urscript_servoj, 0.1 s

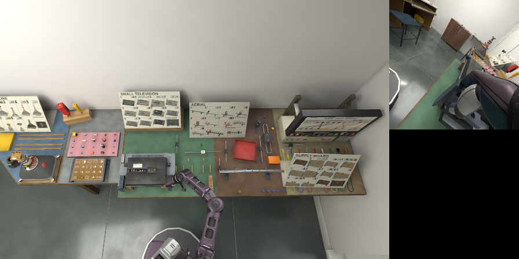R joints 75 4 -95 68 114 -57 -57, 438 154 862, -9 1 -100, -36 93 4, 10, tips 13 24 104, 13 54 105, 6 38 52, -8 36 47, -18 35 43. Torso joints 662. Base. Camera 141 -98 2472, 41 13 -90, 33 -95 1
servoj([1.3151, 0.0696, -1.6650, 1.1929, 1.9931, -0.9919, -0.9999])
rq_move(224)
set_thumb([0.013, 0.024, 0.104])
set_index([0.013, 0.054, 0.105])
set_middle([0.006, 0.038, 0.052])
set_ring([-0.008, 0.036, 0.047])
set_little([-0.018, 0.035, 0.043])
set_torso([0.662])
set_base([0.000, 0.000, 0.0000])

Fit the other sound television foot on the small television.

servoj([1.3134, 0.0677, -1.6657, 1.1887, 1.9929, -0.9966, -1.0042])
rq_move(255)
set_thumb([0.015, 0.048, 0.095])
set_index([0.017, 0.031, 0.095])
set_middle([0.006, 0.038, 0.053])
set_ring([-0.009, 0.036, 0.047])
set_little([-0.018, 0.034, 0.043])
